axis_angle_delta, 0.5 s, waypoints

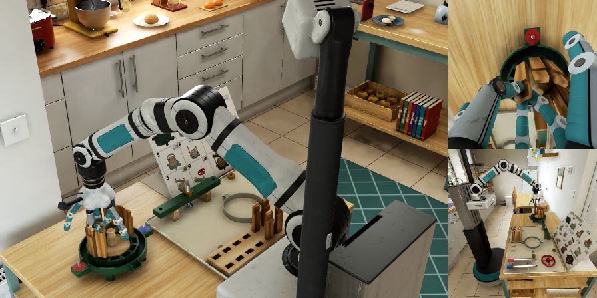R 690 160 183, 1 -1 -100, 50 -86 1, 6, tips 0 -11 146, 89 -29 145, 7 9 146, -6 9 147, -90 -29 145. Base. Camera -493 864 1251, 60 -61 -52, -72 -70 0

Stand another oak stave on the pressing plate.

position: 0.0 0.0 -2.4; rotation: -0.15 -0.05 0.99 0.4; gripper: 0.0; thumb: 0.0 1.3 -0.8; index: 0.1 0.0 0.0; middle: -0.6 -0.9 -0.6; ring: 0.6 -1.0 -0.6; little: -0.1 -0.1 0.0
base: 0.0 0.0 0.0
